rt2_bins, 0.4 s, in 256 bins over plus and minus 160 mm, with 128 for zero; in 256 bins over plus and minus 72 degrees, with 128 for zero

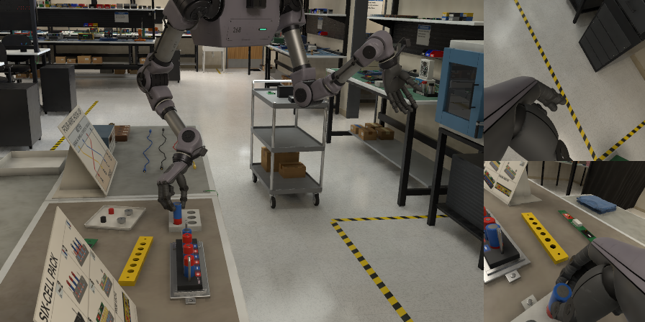R 155 -375 75, 37 -4 -93, -11 -99 0, 20, tips 15 29 124, 22 64 126, 5 64 125, -11 40 61, -27 38 56. L 526 349 388, 81 -4 -58, 45 -61 66, 96, tips 15 12 123, 26 -105 124, 5 -106 125, -16 -106 122, -40 -102 103. Base. Camera 1371 -1272 672, -69 67 -29, 69 72 2

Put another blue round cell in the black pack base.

0 143 119 188 128 128 126 242 128 128 128 128 128 128 128 128 128 128 128 126 128 129 126 128 128 128 128 128 128 0 128 128 128 128 128 128 128 128 128 128 128 128 128 128 128 128 128 128
